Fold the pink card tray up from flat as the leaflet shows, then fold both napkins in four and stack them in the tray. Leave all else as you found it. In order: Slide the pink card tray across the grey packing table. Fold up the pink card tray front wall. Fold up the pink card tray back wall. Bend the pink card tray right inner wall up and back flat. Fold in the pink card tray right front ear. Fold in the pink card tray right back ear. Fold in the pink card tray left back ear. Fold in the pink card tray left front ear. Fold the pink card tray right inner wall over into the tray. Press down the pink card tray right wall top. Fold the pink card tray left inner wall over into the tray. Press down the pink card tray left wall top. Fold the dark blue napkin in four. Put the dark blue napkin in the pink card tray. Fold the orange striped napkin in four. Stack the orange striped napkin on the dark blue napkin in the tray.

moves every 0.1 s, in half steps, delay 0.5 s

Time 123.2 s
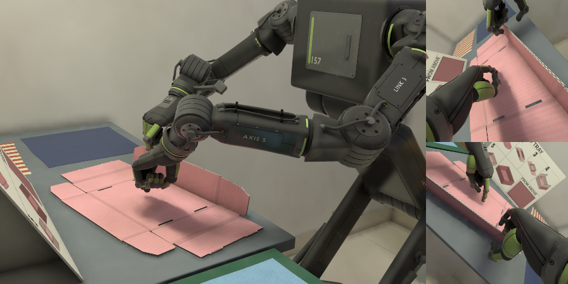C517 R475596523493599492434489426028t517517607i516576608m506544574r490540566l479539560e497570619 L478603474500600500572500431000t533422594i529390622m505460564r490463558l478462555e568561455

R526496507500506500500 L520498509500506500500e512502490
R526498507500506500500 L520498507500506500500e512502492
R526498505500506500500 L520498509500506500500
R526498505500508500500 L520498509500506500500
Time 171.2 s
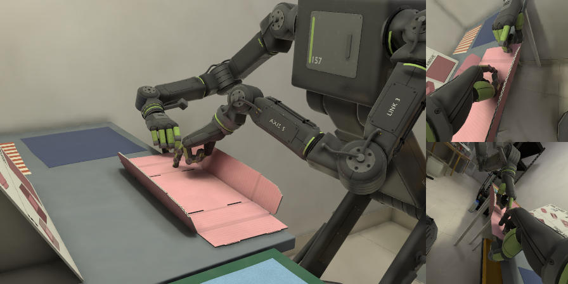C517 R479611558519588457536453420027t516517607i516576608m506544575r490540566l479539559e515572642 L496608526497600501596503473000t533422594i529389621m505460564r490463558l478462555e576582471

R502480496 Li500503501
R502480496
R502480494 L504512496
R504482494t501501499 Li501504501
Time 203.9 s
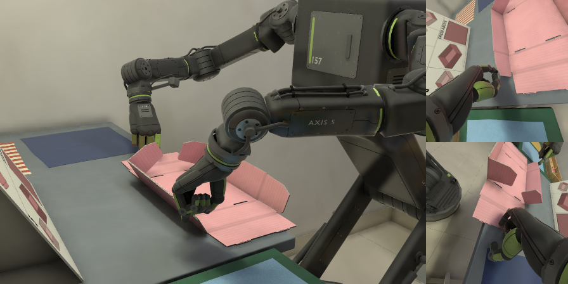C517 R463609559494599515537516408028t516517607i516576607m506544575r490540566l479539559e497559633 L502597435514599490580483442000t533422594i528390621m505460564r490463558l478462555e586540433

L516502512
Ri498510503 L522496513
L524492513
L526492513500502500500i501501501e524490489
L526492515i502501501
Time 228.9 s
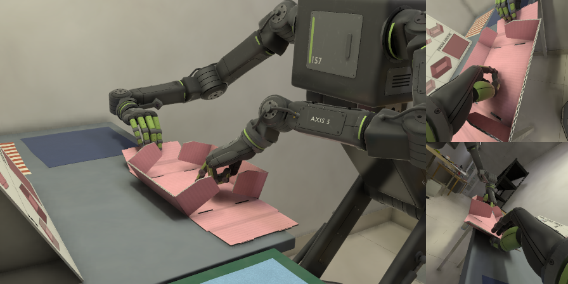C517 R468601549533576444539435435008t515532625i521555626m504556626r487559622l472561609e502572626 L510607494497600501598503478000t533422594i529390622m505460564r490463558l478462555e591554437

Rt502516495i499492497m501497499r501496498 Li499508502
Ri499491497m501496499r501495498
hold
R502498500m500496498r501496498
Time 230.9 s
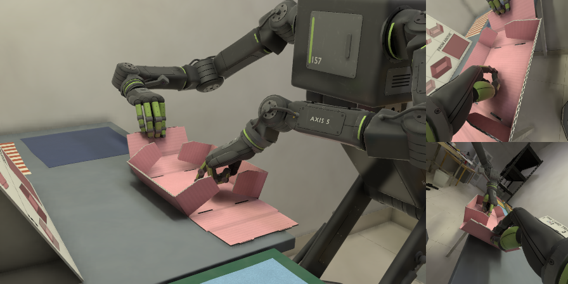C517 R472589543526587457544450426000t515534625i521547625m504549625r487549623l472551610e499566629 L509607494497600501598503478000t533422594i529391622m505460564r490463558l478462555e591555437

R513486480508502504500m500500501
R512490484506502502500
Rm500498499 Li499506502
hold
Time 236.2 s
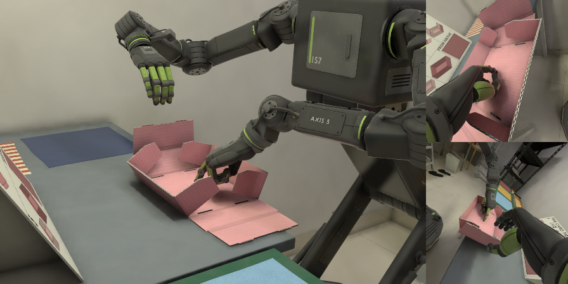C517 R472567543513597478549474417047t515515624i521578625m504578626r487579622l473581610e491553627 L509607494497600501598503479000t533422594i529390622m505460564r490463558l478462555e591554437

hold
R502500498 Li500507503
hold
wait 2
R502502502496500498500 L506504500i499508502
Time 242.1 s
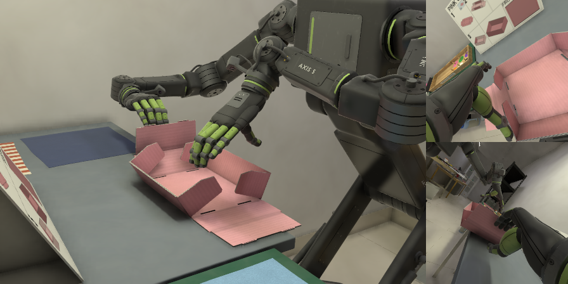C517 R470589546534574442538433436047t515515624i521578625m504578626r487579622l473581610e502570629 L511583480503600502577496563096t515536607i521370607m504370608r488369604l469375584e580545438

hold
hold
L504500500
L504502500
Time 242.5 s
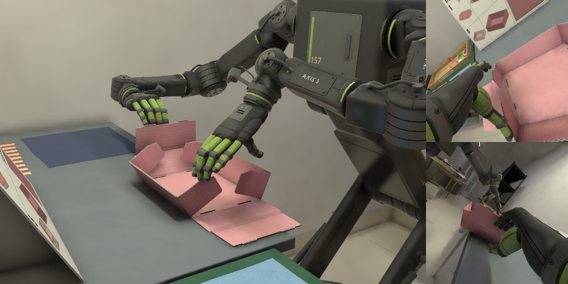C517 R470589546534574442538433436047t515515624i521578625m504578626r487579622l473581610e502570629 L512588478503600502576496565096t515536607i521370607m504370608r488369604l469375583e583547437

L506504500
L508506502
L508508502
L508508502
L512504504
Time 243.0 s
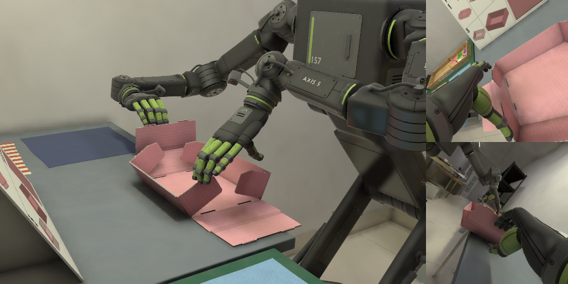C517 R470589546534574442538433436047t515515624i521578625m504578626r487579622l473581610e502570629 L512589477503600502576496565096t515536607i521370607m504370608r488369604l469375583e583547437

L516504508
L516504510500498500500i500501501
L516504508
L514504508
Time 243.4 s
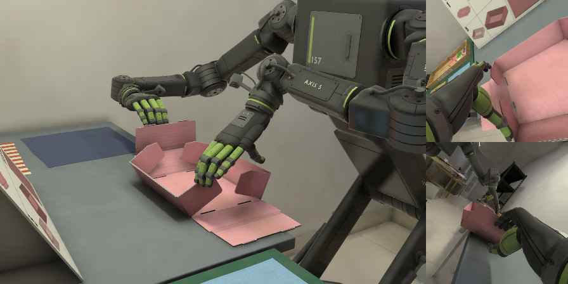C517 R470589546534574442538433436047t515515624i521578625m504578626r487579622l473581610e502570629 L513591478503600502576497565096t515536607i521370607m504370608r488369604l469375583e584548437

L516504508i500502502
L516504510
L516506510i500503502
L514508508
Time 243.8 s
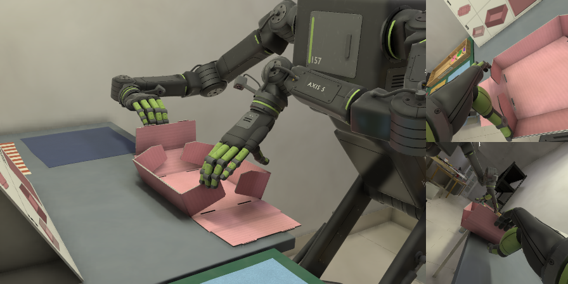C517 R470589546534574442538433436047t515515624i521578625m504578626r487579622l473581610e502570629 L516592479502600502576497565096t515536607i521369606m504370608r488369604l469375583e585549437

L514508506i500502501
L514508508
L514508508
L512506506
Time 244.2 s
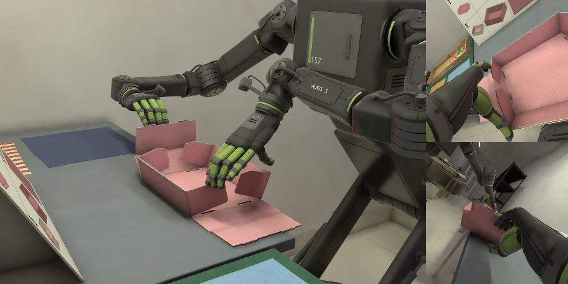C517 R470589546534574442538433436047t515515624i521578625m504578626r487579622l473581610e502570629 L519593481502600502576497565096t515536607i521370607m504370608r488369604l469375583e585550437

L510504504i500502501
hold
hold
hold
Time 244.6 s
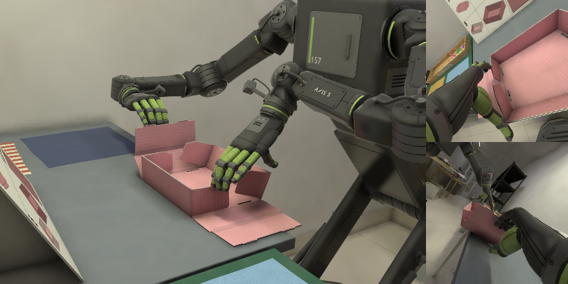C517 R470589546534574442538433436047t515515624i521578625m504578626r487579622l473581610e502570629 L521595483502600502576497565096t515536607i521370607m504370608r488369604l469375583e586552437

L502502500498498502500
L500506502496496506500
L500508504494494508500
L500508504494494508500
L500508504494494506500
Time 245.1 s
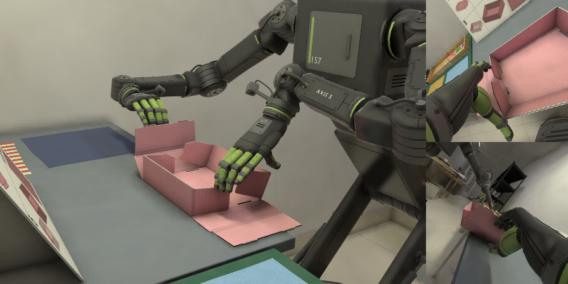C517 R470589546534574442538433436047t515515624i521578625m504578626r487579622l473581610e502570629 L523596484502600502576497565096t515536607i521370607m504370608r488369604l469375583e587553438

L498506504494494506500e486504508
hold
Lt501500500
L502502498500500500500
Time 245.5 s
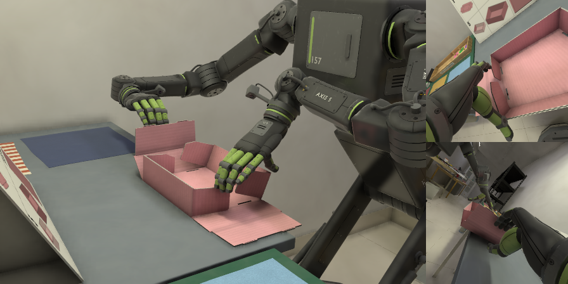C517 R470589546534574442538433436047t515515624i521578625m504578626r487579622l473581610e502570629 L522597484497600498573503568096t515536607i521370607m504370608r488369604l469375583e586554439

hold
Lt501496504i500506505m500505504r500505505l501504505
L498500496498500500500t501495505i500505505
L496498494498500502500m500505504r500505504l501504505
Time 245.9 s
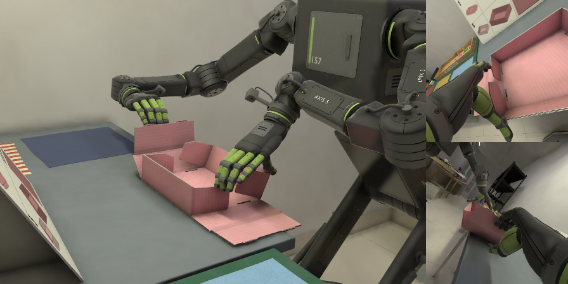C517 R470589546534574442538433436047t515515624i521578625m504578626r487579622l473581610e502570629 L522598485494600495571508570096t514536606i521370607m504370608r488369604l469375583e584555440

L496496492498500502500t501495504i501505504m500504504r500504503l501503504
L496492492498500502500
R504496500 Lt500497502i500503502r500502502
Lt500498501m500501500
Lt500495503i500504502m500503501
Lt500490505i500506503m500505501
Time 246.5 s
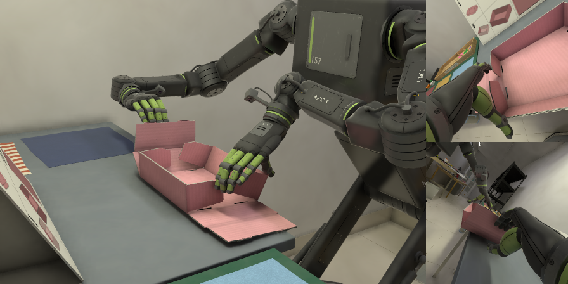C517 R470590546534574442538433436047t515515624i521578625m504578626r487579622l473581610e502570629 L521598484493600494571509570096t515533610i521375611m504375612r488374609l470379588e584555440

L502496500t500489506i500507503m500504502r500505503l501504504
L504488500t500494504i500503502r500506504l501505505
L504480500t500501500i500499500m500500501r500505504
L502470498500504498500t500501499i500499500m500501500r500501501l500501501
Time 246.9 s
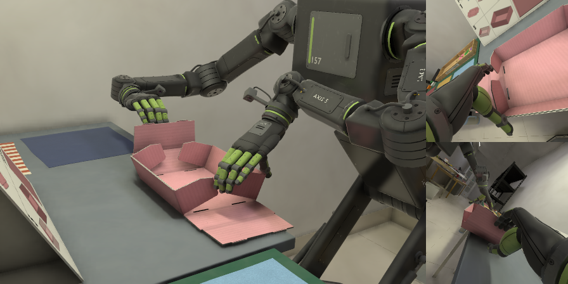C517 R470589546534574442538433436047t515515624i521578625m504578626r487579622l473581610e502570629 L520597483493600493571510570096t515530612i521378614m504378615r488377611l471381591e584555440

L498460492502508496500t500498501i500503502m500503502
L490460484506514494500t500502499i500497499m500498500
L479468477508518492500t500497502i500499500m500499501
L467480471506516494500t500503499i500498500
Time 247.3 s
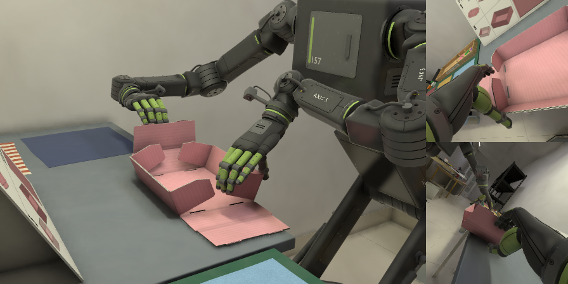C517 R470589546534574442538433436047t515515624i521578625m504578626r487579622l473581610e502570629 L520596483493600493571510570096t515520618i521385617m504382617r488381614l472384594e584554440

L459490471506512496500e504476490
L465496475504508498500
L475498481502506498500t500502499
L490500490
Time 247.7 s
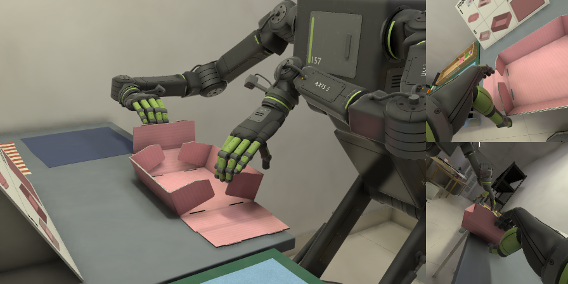C517 R470589546534574442538433436047t515515624i521578625m504578626r487579622l473581610e502570629 L519589482495600496575506565096t515520618i521385618m504383618r488382615l472386595e584550438

hold
hold
L498504500500502500500
L492508498500506500500
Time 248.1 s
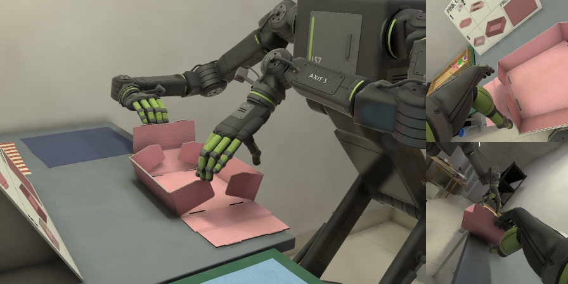C517 R470589546534574442538433436047t515515624i521578625m504578626r487579622l473581610e502570629 L511586476499600500581500558096t515522617i521383618m504382618r488382615l472386595e585545435

L490510498500506502500
L492510498498504502500
L496506500
L500500500500502502500
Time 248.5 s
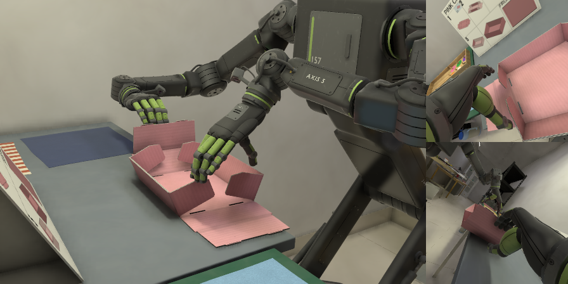C517 R470589546534574442538433436047t515515624i521578625m504578626r487579622l473581610e503570629 L510587475500600500582500557096t515523617i521383618m504382618r488382615l472386595e585545435

hold
hold
L502500500t500497502i500508505m500506504r500506504l500506504
L502504500t500488506i500514507m500512507r500512506l500511508
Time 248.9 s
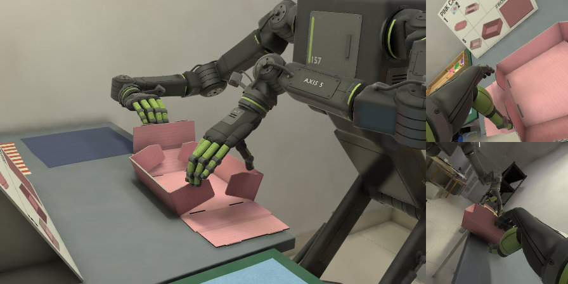C517 R470589546534574442538433436047t515515624i521578625m504578626r487579622l473581610e502570629 L507589474500600500584500554096t515523617i521383618m504382618r488382615l472386595e585546436

L502502500i500515506m500512506r500512505l500510507
Lt500491504i500515504m500512503r500512503l500509506
L504500500500498498500t500490503m500512501r500511501l501508505
Li500513501m500512500r500513500l501508504
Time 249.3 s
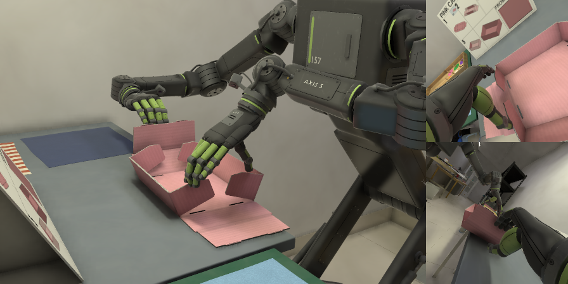C517 R470589546534574442538433436047t515515624i521578625m504578626r487579622l473581610e502570629 L507589474499600500585501553096t515523617i521383618m504382618r488382615l472386595e585546435

L502500500500498500500t500493501i500511500m500512500r500512500l501510504
L502502500t500495500i500505500m500505500r500505500l500505502
L504504500500498500500t500489500i500504500m500504500r500503500l500503501
L504504500t500492501i500504500
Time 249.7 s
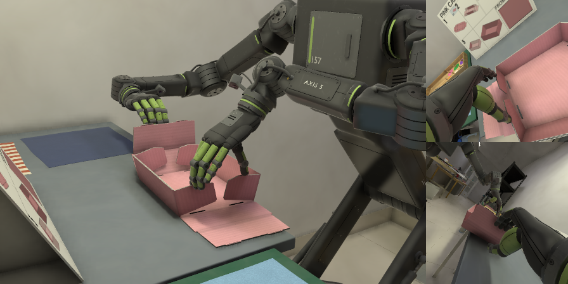C517 R470589546534574442538433436047t515515624i521578625m504578626r487579622l473581610e502570629 L507590474499600500585501553096t515513622i521398625m504396625r488396621l472397603e585546436

L502506500t500487501i500509500m500505499
L502506500502498500500t501483500i500511500m500506499
L504506500t501484500
L504506500500498500500t501489499i500504500
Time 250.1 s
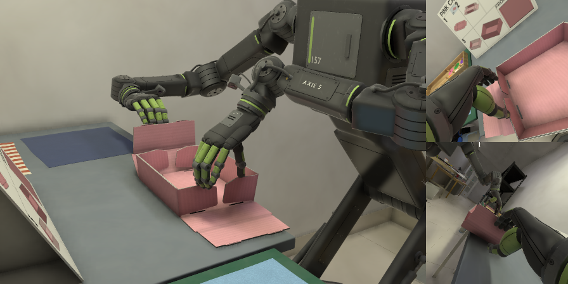C517 R470589546534574442538433436047t515515624i521578625m504578626r487579622l473581610e502570629 L507590474499600499584501554079t515504624i521410625m504410625r488410621l473409608e585546436

L504506500t500498499i500499500m500499500
L502506500t500503500i500497501m500498501
Lt499507500i500496500m500497501
Lt499508500i500495500
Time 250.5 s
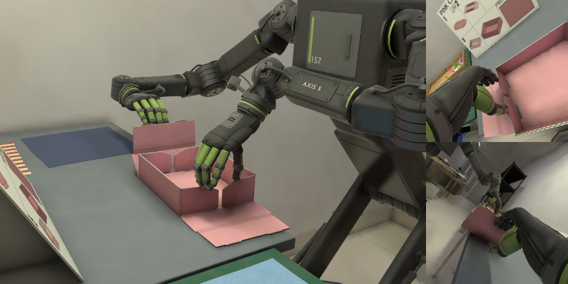C517 R470589546534574442538433436047t515515624i521578625m504578626r487579622l473581610e502570629 L507591475499600500583501555059t515490625i521417625m505415625r488411621l473409609e585547436

Lt499509500i500494500
Lt500509500
Lt500509501m500499500
Li501496500
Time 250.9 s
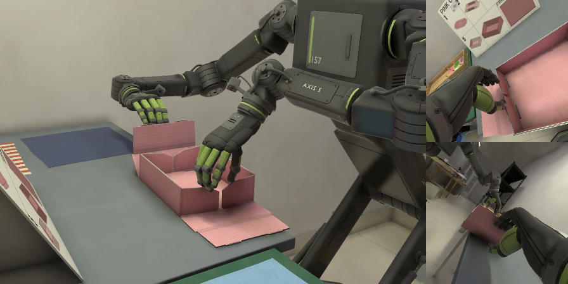C517 R470589546534574442538433436047t515515624i521578625m504578626r487579622l473581610e502570629 L507591475499600500583501556048t516481624i521420625m505416625r488411621l473409609e585548436

Lt500509501
hold
L506508502
Li500497500
